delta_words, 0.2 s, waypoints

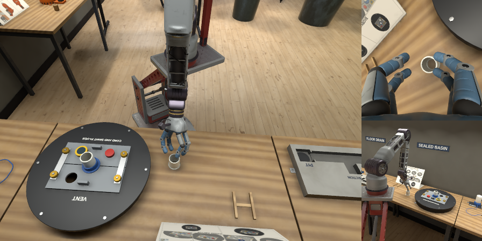R -4 720 459, -3 83 -56, -76 35 55, 46, tips 19 -31 146, 18 31 147, -18 32 147, -18 -31 147. Base. Camera 836, 2 75 66, 100 -3 0

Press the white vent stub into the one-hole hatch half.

R down 13 near 1 tipaway 12t500501500i500500500m500500500r500500500 B500500500
